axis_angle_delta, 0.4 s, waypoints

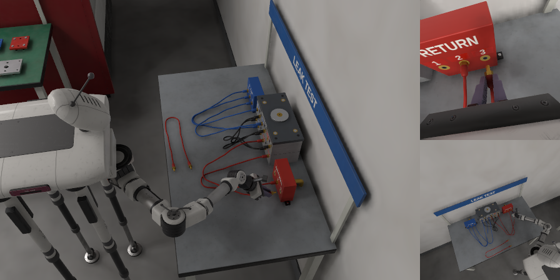R 886 -99 60, 70 -2 -71, -2 -100 1, 14. Base. Camera 479 -1034 1621, 9 64 -76, 99 -17 -2

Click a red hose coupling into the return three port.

position: 1.1 0.2 0.1; gripper: 0.0
base: 0.0 0.0 0.0
